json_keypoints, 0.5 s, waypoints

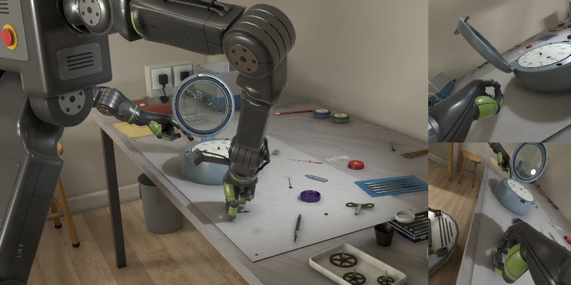R 236 -328 -4, -7 7 -99, 77 64 0, 5, tips 17 32 107, 18 62 108, 6 44 74, -10 40 66, -22 39 59. L 448 42 26, 15 -34 -93, -83 47 -31, 0, tips 33 -78 94, 29 -110 122, 5 -40 64, -10 -38 59, -22 -37 54. Base. Camera -638 -989 554, 74 59 -33, 61 -79 -4
{"right": {"points": [244.4, -337.1, 115.4, 226.5, -336.3, -3.9, 245.9, -320.1, -4.1], "thumb": [17.4, 32.3, 106.8], "index": [17.8, 61.8, 108.1], "middle": [6.4, 43.6, 74.1], "ring": [-9.9, 40.4, 66.1], "little": [-21.5, 39.2, 59.2]}, "left": {"points": [430.4, 83.2, 137.6, 440.2, 47.1, 23.1, 456.8, 37.7, 29.3], "thumb": [33.2, -77.9, 94.5], "index": [29.0, -109.9, 121.6], "middle": [5.1, -40.2, 64.0], "ring": [-10.0, -37.6, 58.9], "little": [-22.0, -37.4, 54.5]}, "base": [0.0, 0.0, 0.000]}

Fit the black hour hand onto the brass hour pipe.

{"right": {"points": [243.7, -337.2, 112.7, 225.7, -336.1, -6.6, 245.0, -319.9, -6.7], "thumb": [17.4, 32.7, 106.3], "index": [18.0, 61.7, 108.2], "middle": [6.3, 43.2, 73.9], "ring": [-10.0, 40.4, 66.5], "little": [-21.3, 39.2, 59.2]}, "left": {"points": [430.4, 83.0, 137.6, 440.2, 47.0, 23.1, 456.8, 37.6, 29.2], "thumb": [33.2, -77.9, 94.4], "index": [28.9, -109.9, 121.7], "middle": [5.1, -39.4, 64.8], "ring": [-10.1, -37.9, 58.5], "little": [-21.6, -37.4, 54.9]}}
